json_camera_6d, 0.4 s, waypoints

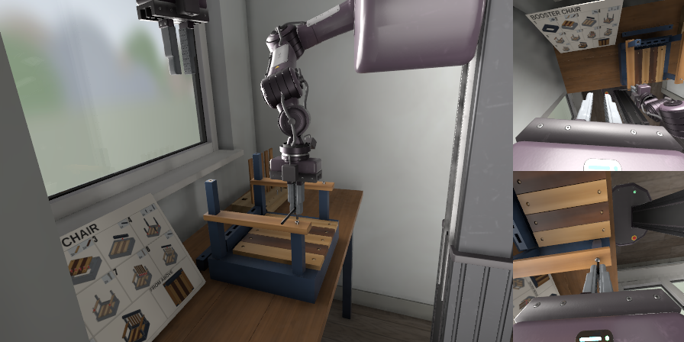R 95 89 719, 5 97 23, 88 7 -46, 4. L -129 -180 523, 7 95 29, 61 -27 74, 20. Base. Camera 546, -7 -96 -29
{"right": {"position": [0.095, 0.089, 0.719], "rotation": [0.464, -0.225, 0.857, 0.885, 0.065, -0.462], "gripper": 0.004}, "left": {"position": [-0.129, -0.180, 0.523], "rotation": [-0.788, -0.121, 0.603, 0.611, -0.271, 0.744], "gripper": 0.020}, "base": [0.000, 0.000, 0.000]}

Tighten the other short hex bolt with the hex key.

{"right": {"position": [0.095, 0.086, 0.720], "rotation": [0.471, -0.226, 0.853, 0.881, 0.067, -0.469], "gripper": 0.000}, "left": {"position": [-0.128, -0.180, 0.524], "rotation": [-0.788, -0.121, 0.603, 0.611, -0.271, 0.744], "gripper": 0.020}, "base": [0.000, 0.000, 0.000]}
